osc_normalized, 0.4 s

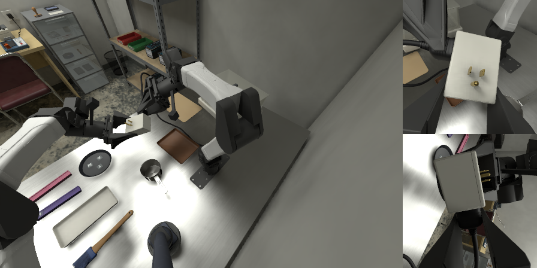R 305 -206 241, 51 75 -41, 7 44 89, 29. L 299 -155 214, -52 -75 -40, -74 63 -23, 55. Camera -110 -55 637, 41 -44 -80, -74 -68 0

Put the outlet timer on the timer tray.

[0.012, -0.003, 0.006, -0.001, -0.015, -0.004, -0.61, 0.000, 0.000, 0.000, 0.000, 0.000, 0.000, -0.19]
